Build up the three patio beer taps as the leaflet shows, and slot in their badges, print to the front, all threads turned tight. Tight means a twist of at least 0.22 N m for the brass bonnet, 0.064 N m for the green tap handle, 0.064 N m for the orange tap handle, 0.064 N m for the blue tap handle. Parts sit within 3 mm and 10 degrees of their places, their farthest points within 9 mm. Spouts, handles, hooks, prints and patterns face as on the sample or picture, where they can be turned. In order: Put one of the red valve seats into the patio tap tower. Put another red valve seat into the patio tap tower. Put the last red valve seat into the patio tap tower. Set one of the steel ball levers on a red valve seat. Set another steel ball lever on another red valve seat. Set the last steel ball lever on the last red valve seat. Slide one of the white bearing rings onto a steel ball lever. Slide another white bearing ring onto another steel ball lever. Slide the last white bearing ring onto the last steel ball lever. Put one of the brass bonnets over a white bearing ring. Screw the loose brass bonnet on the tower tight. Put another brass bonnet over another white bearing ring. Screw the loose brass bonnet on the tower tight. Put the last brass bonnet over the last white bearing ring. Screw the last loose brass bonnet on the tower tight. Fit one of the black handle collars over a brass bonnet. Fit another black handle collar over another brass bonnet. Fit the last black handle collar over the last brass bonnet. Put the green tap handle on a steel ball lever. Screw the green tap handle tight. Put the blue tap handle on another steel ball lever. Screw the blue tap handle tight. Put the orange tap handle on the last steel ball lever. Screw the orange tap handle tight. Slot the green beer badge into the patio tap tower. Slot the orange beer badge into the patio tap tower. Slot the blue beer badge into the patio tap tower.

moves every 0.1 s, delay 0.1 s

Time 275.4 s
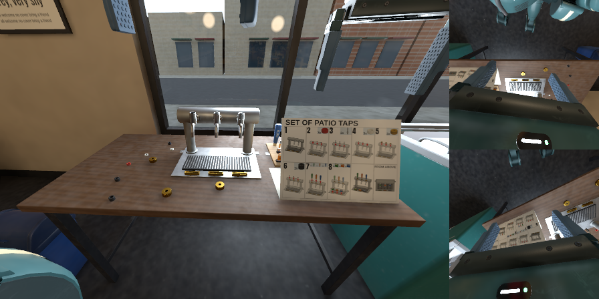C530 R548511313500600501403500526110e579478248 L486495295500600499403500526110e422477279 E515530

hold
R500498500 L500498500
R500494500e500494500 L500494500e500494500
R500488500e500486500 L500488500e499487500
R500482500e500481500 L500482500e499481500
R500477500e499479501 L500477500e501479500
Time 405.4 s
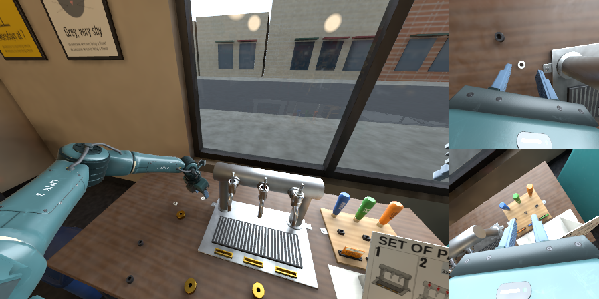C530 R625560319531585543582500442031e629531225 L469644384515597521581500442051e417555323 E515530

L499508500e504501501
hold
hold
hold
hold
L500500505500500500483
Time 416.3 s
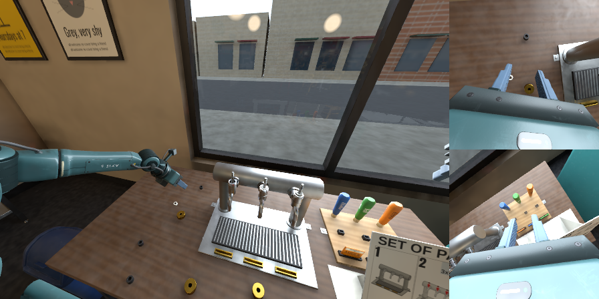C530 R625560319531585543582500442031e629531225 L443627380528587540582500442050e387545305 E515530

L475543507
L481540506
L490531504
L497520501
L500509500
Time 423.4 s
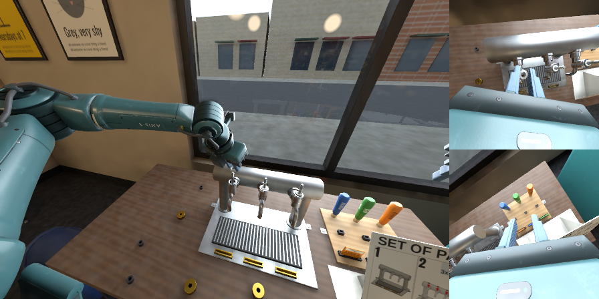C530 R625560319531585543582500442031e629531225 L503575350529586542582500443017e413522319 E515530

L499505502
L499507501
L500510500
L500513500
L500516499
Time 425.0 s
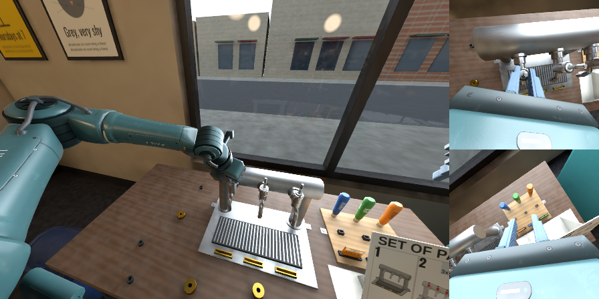C530 R625560319531585543582500442031e629531225 L503588351529586542582500443017e414527320 E515530

hold
hold
hold
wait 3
L500494500
L500487500
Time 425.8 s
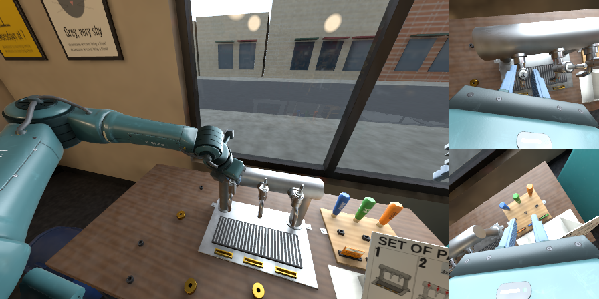C530 R625560319531585543582500442031e629531225 L503588351529586542582500443031e414527320 E515530

L500479500
L500475499500500500538
L498482497499499501500
L496493494499498501500
L492507487497496502500
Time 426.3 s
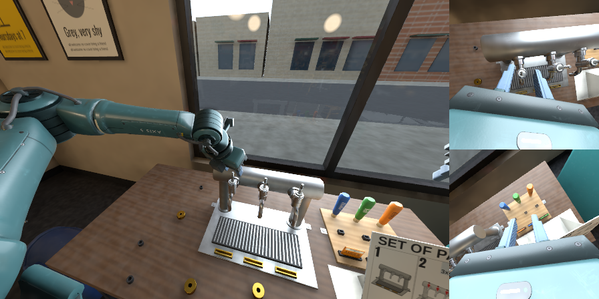C530 R625560319531585543582500442031e629531225 L502579350528587541583501444049e413523319 E515530

L486519480495494503500
L482530474494491503500
L480536470492488504500e498507502
L479540468491487504500e501509503
L480540469490486504500e502512504
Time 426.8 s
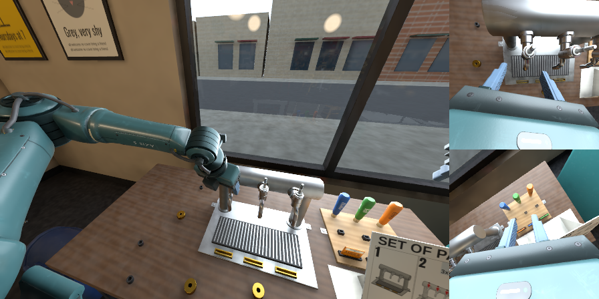C530 R625560319531585543582500442031e629531225 L494592337516592535591500458069e412527319 E515530

L480541469489486504500e502517505
L482541469489486503500e502518505
L481541469489486503500e501520504
L481541469489486502500e499523502
L481540469490486501500e495525500
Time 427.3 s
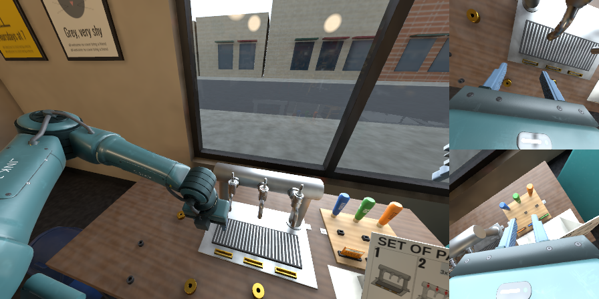C530 R625561319531585543582500442031e629531225 L483615320503598519599500483069e412538322 E515530

L481539468490486501500e493526499
L481538468490487500500e492525498
L482538470491489500500
L486537475494493500500
L490534482497496500500
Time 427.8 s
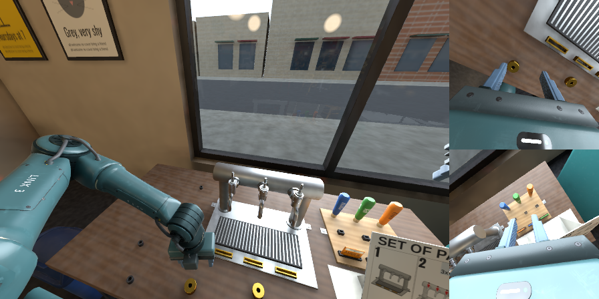C530 R625560319531585543582500442031e629531225 L474636304500600502600500506069e408551320 E515530

L494526491
L498517497
L500508500
hold
hold
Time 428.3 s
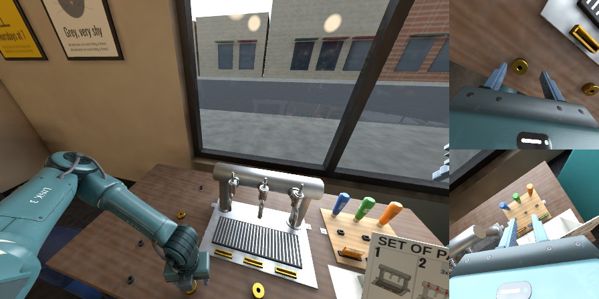C530 R625560319531585543582500442031e629531225 L471646300500600501600500508069e408557319 E515530

hold
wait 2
L496501498500500500484e497496500
L492502497e494499497
L494507498e494506496
L497511498e495511496
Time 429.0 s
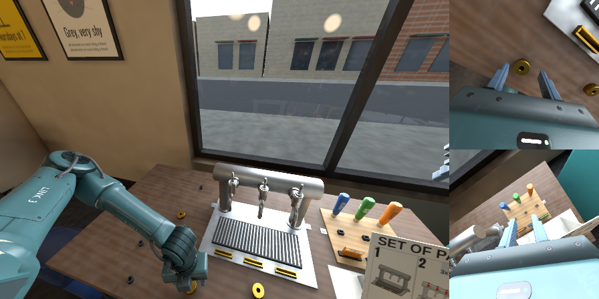C530 R625560319531585543582500442031e629531225 L469647300500600501600500508053e406557319 E515530

L499510500e497510497
L500508501e499510497
L501507500
L500507500
L500505500
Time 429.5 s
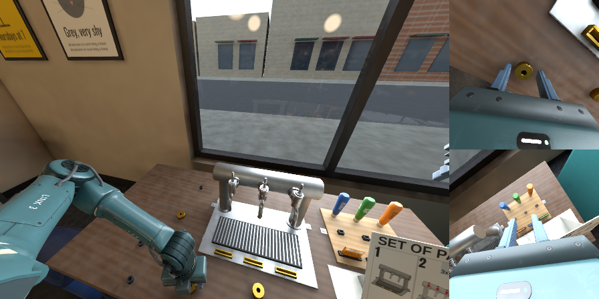C530 R625560319531585543582500442031e629531225 L469652299500600501600500508053e406562317 E515530

hold
hold
L500500500500500500472
hold
hold
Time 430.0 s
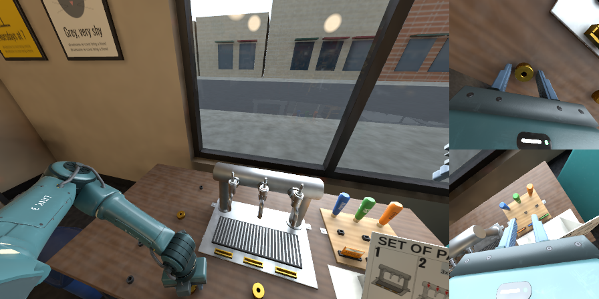C530 R625560319531585543582500442031e629531225 L469652299500600501600500508043e406562317 E515530

hold
hold
hold
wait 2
L500494500
L501486500
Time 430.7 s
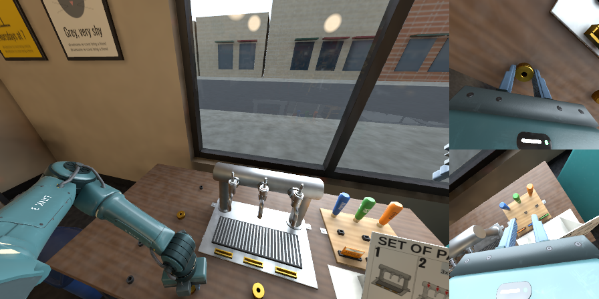C530 R625560319531585543582500442031e629531225 L469652299500600501600500508034e406562317 E515530

L504475504
L507465508499498500500e497478503
L512459513499493500500e503475505
L518456516500489500500
L520456518500487500500
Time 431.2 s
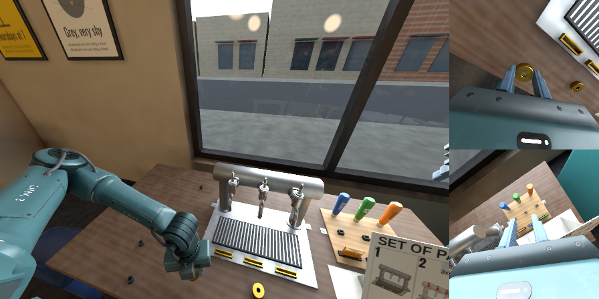C530 R625560319531585543582500442031e629531225 L474633305500600501598500517034e406551319 E515530

L521457519500486500500
L521457520500485500500
L522457519500485500500e515478506
L523458519500484500500e517475506
L523458519500483500500
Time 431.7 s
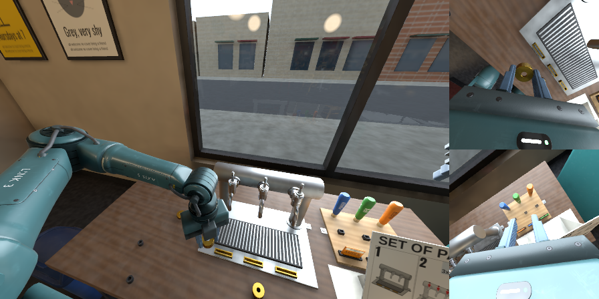C530 R625559319531585543582500442031e629531225 L486609315500600500590500544034e413539322 E515530

L524458519500483500500
L525459519500483500500
L527460519500483500500
L529462519500484499500
L530463520501484499500
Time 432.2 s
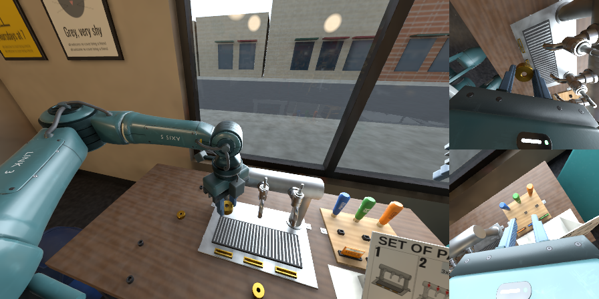C530 R625560319531585543582500442031e629531225 L500587325500600500572500570034e425529325 E515530

L532465521501484500500
L535469522500485500500
L537474523500486500500
L537481523501487500500
L535489521501489500500
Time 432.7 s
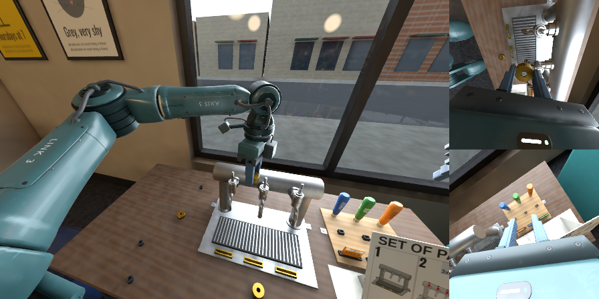C530 R625560319531585543582500442031e629531225 L519571337499600500550500587034e446522324 E515530

L527501517501492499500
L517511511501495499500
L507515506
L502513502500500500500
L500508500
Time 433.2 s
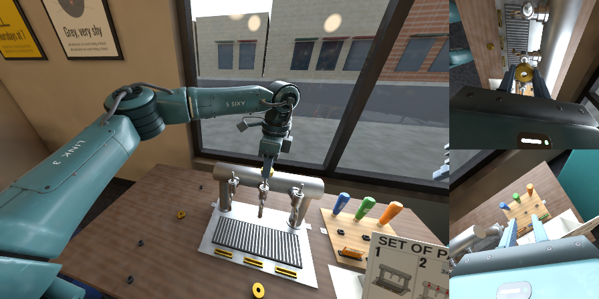C530 R625560319531585543582500442031e629531225 L527575342500600501542499591034e455524324 E515530

hold
hold
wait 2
L499501501
L499502502
L500504502
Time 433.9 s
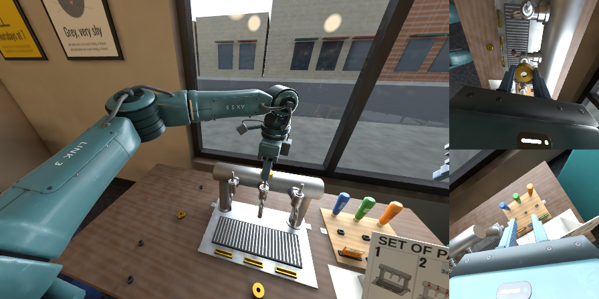C530 R625560319531585543582500442031e629531225 L527576342500600501543500590034e455525324 E515530

L500507501
L500510500
L500512500
L500512500
L500513500
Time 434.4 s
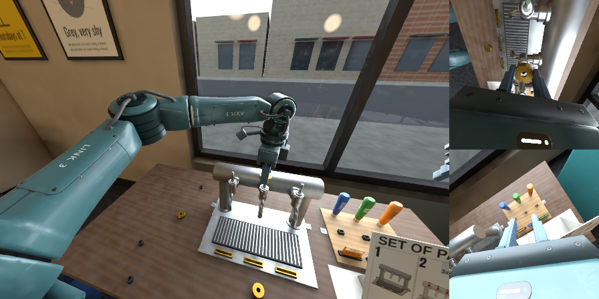C530 R625560319531585543582500442031e629531225 L527582342500600501543500591034e454527325 E515530

L500513500
L500513500
L500513500
L500513500
L500510500
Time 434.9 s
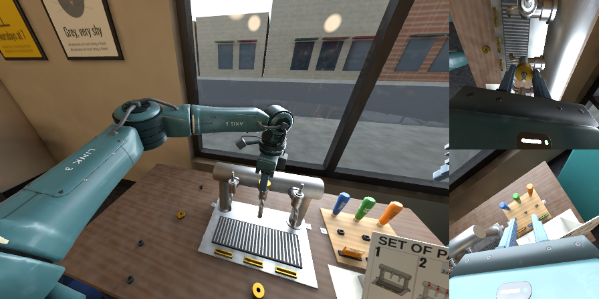C530 R625560319531585543582500442031e629531225 L527589342500600501542500591034e454531326 E515530

L500506500
hold
hold
hold
L499503500500522500500
L499503500500544500500
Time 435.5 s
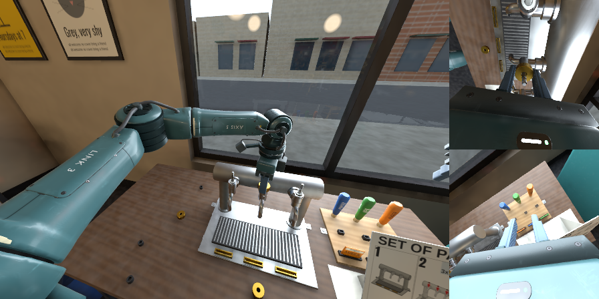C530 R625560319531585543582500442031e629531225 L527590342500600501546500589034e454532326 E515530

L499503500500552501500
L499503500501553501500
L499503500501553501500
L499503500500554501500
L499503500500554501500
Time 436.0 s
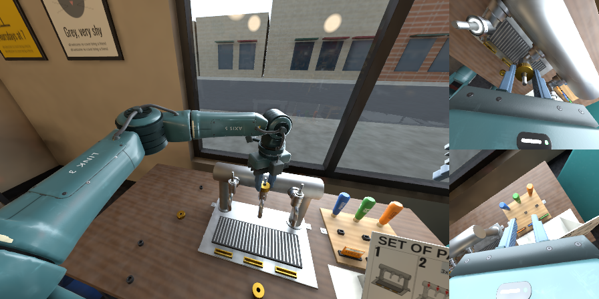C530 R625560319531585543582500442031e629531225 L527590342500600501599500514034e454534327 E515530

L499503500500553501500
L499503500501553502500
L499503500501554502500
L499502500501554502500
L499502500500553502500
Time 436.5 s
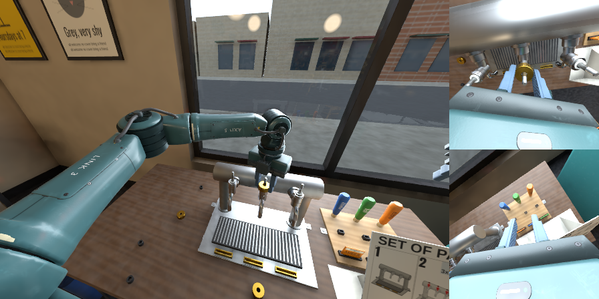C530 R625560319531585543582500442031e629531225 L527590342501600501566500425034e454536327 E515530

L499502501501553502500
L499502501501554502500
L499502501501554501500
L499502501501554501500
L499502501501553501500
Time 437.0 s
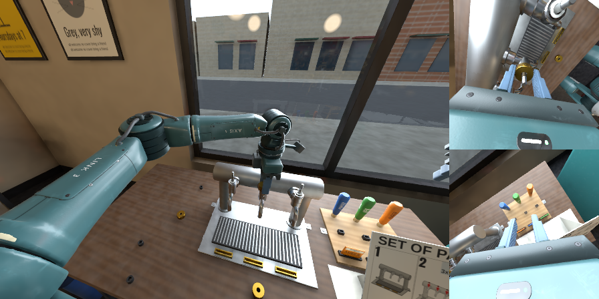C530 R625560319531585543582500442031e629531225 L527590342501600500475500403034e454538327 E515530

L499502501501553501500
L499502501502554501500e499498500
L499502501502554501500
L499502501501553501500
L499502501501553501500
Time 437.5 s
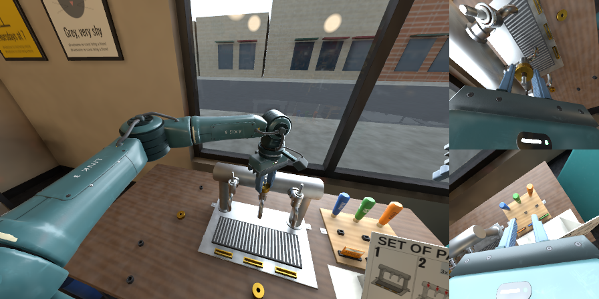C530 R625560319531585543582500442031e629531225 L527591343500600500405500467034e454538327 E515530

L499502501501553501500
L499501501501554501500
L499501501501554501500
L499501501501553502500
L499501501501553502500
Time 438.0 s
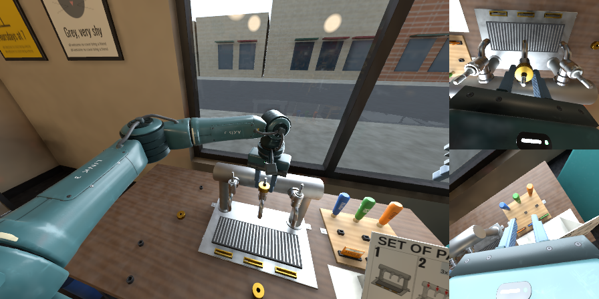C530 R625560319531585543582500442031e629531225 L527591342501600500421501561034e453540327 E515530

L499501501501549502500
L499501501501531501500
hold
L499501501501502501500
hold
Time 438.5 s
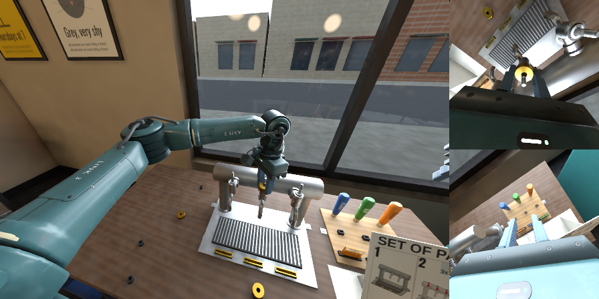C530 R625560319531585543582500442031e629531225 L527591342501600500466501594034e454540327 E515530

hold
L499501501501499501514
hold
hold
hold
